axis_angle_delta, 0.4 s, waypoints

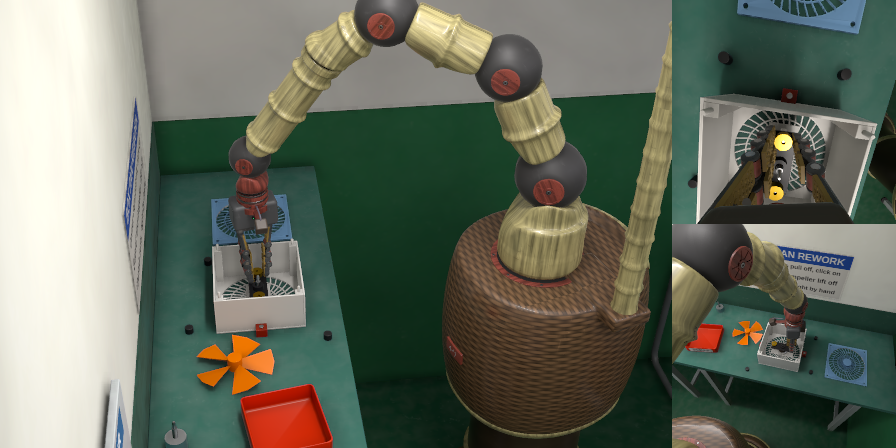R 499 -334 59, 0 0 -100, -100 8 0, 23. Base. Camera 962 1227 1344, -31 -75 -59, -92 38 0

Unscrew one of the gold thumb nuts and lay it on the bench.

position: 0.1 -0.1 0.0; rotation: 0.09 -0.03 -1.00 4.6; gripper: 3.7
base: 0.0 0.0 0.0
